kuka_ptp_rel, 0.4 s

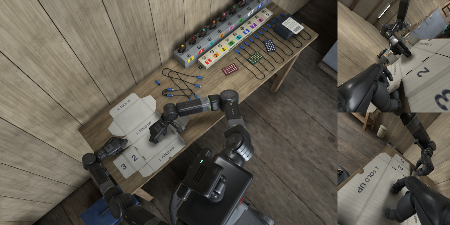R joints 47 48 -58 107 77 -59 -27, 421 -134 17, 1 0 -100, 30 95 0, 47, tips 15 14 124, 24 75 125, 7 77 125, -10 40 66, -21 39 59. L joints 63 8 -46 30 108 -83 -101, 560 22 23, -4 -46 -89, 22 86 -46, 17, tips 17 -25 106, 17 -69 107, 6 -44 75, -10 -40 66, -22 -39 60. Torso joints 283. Base. Camera 6 135 1484, 29 -26 -92, -81 -59 -9

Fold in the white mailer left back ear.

R: GRIP(61.4)
R: SET_thumb({thumb_x 0.4, thumb_y 2.9, thumb_z 0.7})
R: SET_index({index_x -0.9, index_y 0.5, index_z 0.1})
L: PTP_REL {A1 0.93, A2 2.23, A3 -7.64, A4 15.30, A5 -4.64, A6 7.49, A7 14.62}
L: GRIP(15.8)
